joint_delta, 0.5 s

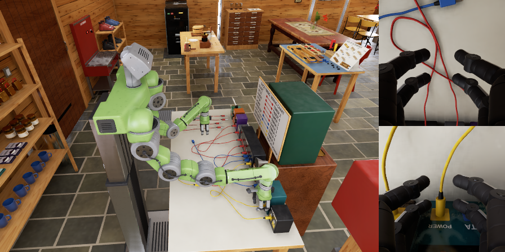R joints 1 32 25 37 140 118 47, 632 -204 847, -3 0 -100, -4 100 0, 28, tips 18 -22 147, 18 22 147, -18 23 147, -18 -23 147. L joints 34 -17 61 72 66 -155 -57, 399 412 903, 0 0 -100, 0 100 0, 30, tips 18 23 147, 18 -23 147, -18 -23 147, -18 23 147. Torso joints 728. Base. Camera 238 -949 1918, 3 82 -57, 100 -6 -3

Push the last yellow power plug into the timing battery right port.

R500497508501494511493502t500499500i500501500m500500500r500499500 Lt500500501i500500500m500500500r500500500 B500500500
